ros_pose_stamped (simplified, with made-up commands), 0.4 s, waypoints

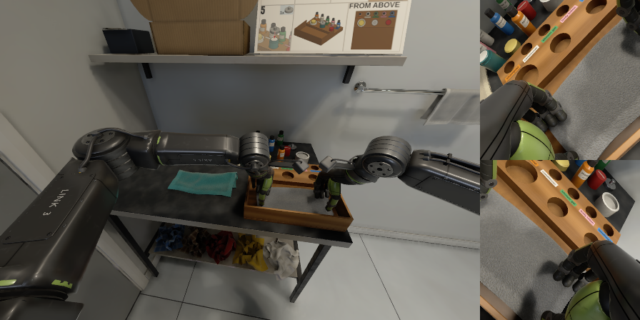R 471 -197 58, -17 1 -98, 97 20 -17, 40, tips 15 19 124, 21 73 125, 4 74 125, -13 73 122, -28 75 109. L 468 -16 50, -17 -1 -98, -96 22 17, 40, tips 15 -19 124, 21 -73 125, 4 -74 125, -13 -73 122, -27 -73 109. Base. Head 8 35. Camera 109 11 445, 81 11 -58, 14 -99 0
right_pose: {position: {x: 0.4705, y: -0.1971, z: 0.0577}, orientation: {x: -0.631, y: -0.770, z: 0.051, w: 0.072}}
right_gripper: {position: 0.0395}
right_thumb: {thumb_x: 0.0151, thumb_y: 0.0190, thumb_z: 0.1243}
right_index: {index_x: 0.0211, index_y: 0.0734, index_z: 0.1253}
right_middle: {middle_x: 0.0039, middle_y: 0.0736, middle_z: 0.1252}
right_ring: {ring_x: -0.0129, ring_y: 0.0734, ring_z: 0.1222}
right_little: {little_x: -0.0280, little_y: 0.0754, little_z: 0.1094}
left_pose: {position: {x: 0.4685, y: -0.0159, z: 0.0499}, orientation: {x: 0.624, y: -0.777, z: -0.052, w: 0.070}}
left_gripper: {position: 0.0398}
left_thumb: {thumb_x: 0.0147, thumb_y: -0.0190, thumb_z: 0.1244}
left_index: {index_x: 0.0211, index_y: -0.0733, index_z: 0.1253}
left_middle: {middle_x: 0.0039, middle_y: -0.0743, middle_z: 0.1251}
left_ring: {ring_x: -0.0129, ring_y: -0.0732, ring_z: 0.1219}
left_little: {little_x: -0.0274, little_y: -0.0733, little_z: 0.1093}
base: {forward: 0.0000, left: 0.0000, turn_left: 0.000}
head: {pan: 0.140, tilt: 0.618}

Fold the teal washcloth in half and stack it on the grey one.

right_pose: {position: {x: 0.4709, y: -0.1970, z: 0.0608}, orientation: {x: -0.631, y: -0.771, z: 0.047, w: 0.069}}
right_gripper: {position: 0.0405}
right_thumb: {thumb_x: 0.0151, thumb_y: 0.0187, thumb_z: 0.1243}
right_index: {index_x: 0.0212, index_y: 0.0754, index_z: 0.1255}
right_middle: {middle_x: 0.0038, middle_y: 0.0750, middle_z: 0.1252}
right_ring: {ring_x: -0.0123, ring_y: 0.0745, ring_z: 0.1216}
right_little: {little_x: -0.0279, little_y: 0.0764, little_z: 0.1091}
left_pose: {position: {x: 0.4695, y: -0.0165, z: 0.0538}, orientation: {x: 0.624, y: -0.777, z: -0.048, w: 0.068}}
left_gripper: {position: 0.0400}
left_thumb: {thumb_x: 0.0150, thumb_y: -0.0188, thumb_z: 0.1242}
left_index: {index_x: 0.0212, index_y: -0.0752, index_z: 0.1251}
left_middle: {middle_x: 0.0039, middle_y: -0.0745, middle_z: 0.1248}
left_ring: {ring_x: -0.0127, ring_y: -0.0751, ring_z: 0.1218}
left_little: {little_x: -0.0271, little_y: -0.0768, little_z: 0.1092}
head: {pan: 0.140, tilt: 0.621}
